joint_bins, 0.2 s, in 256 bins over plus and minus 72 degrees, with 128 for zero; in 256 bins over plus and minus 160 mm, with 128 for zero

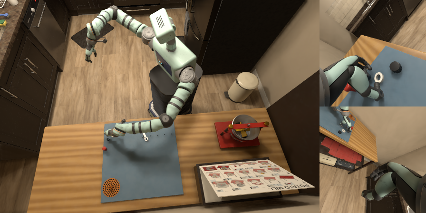R joints 94 90 -60 109 119 -87 43, 507 -294 287, 3 -14 -99, 91 42 -4, 40, tips 13 13 104, 17 66 105, 3 65 105. L joints 77 44 -64 60 100 -56 7, 677 167 28, 0 0 -100, -80 60 0, 25, tips 13 -13 90, 14 -66 92, 5 -37 62. Torso joints 228. Base. Camera 581 641 1207, -24 -36 -90, -82 57 -1

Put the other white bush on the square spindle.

128 128 128 128 128 128 128 126 128 128 128 128 128 128 128 128 128 126 127 128 127 126 131 126 80 128 128 128 128 128 128 128 128 128 128 128 128 128
